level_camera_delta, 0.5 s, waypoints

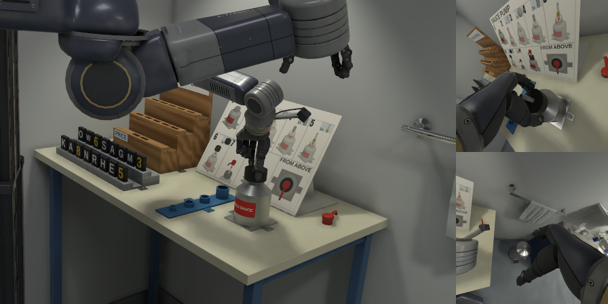R 183 154 1135, 0 100 0, 98 0 22, 96, tips 15 -12 123, 21 106 124, 4 106 125, -13 107 122, -28 104 102. L 110 450 1361, 1 100 0, 6 0 -100, 67, tips 15 -6 125, 24 -88 125, 7 -88 126, -10 -40 66, -22 -39 59. Base. Camera 589, 2 29 96, 100 -8 0

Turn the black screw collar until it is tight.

R500500500 L500500500501488501501t500500500i500499500m500499500r500500500l501500500 B500500500
